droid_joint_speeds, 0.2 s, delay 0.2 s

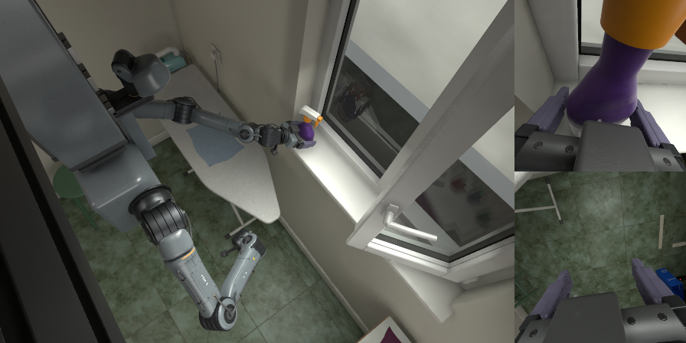R joints -10 53 -32 108 -59 -48 102, 236 -313 982, 0 0 -100, 0 -100 0, 94. L joints 51 0 -68 69 9 -58 54, 694 -113 1280, 85 -15 -50, -18 -98 0, 94. Torso joints 740. Base. Camera 95 -651 2518, 24 37 -90, 82 -57 -2

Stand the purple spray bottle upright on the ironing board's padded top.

[0.00, 0.00, 0.00, 0.00, 0.00, 0.00, 0.00, 0.00, 0.00, 0.00, 0.00, 0.00, 0.00, 0.00, 0.00, 0.09, 0.000, 0.000, 0.000, 0.00]
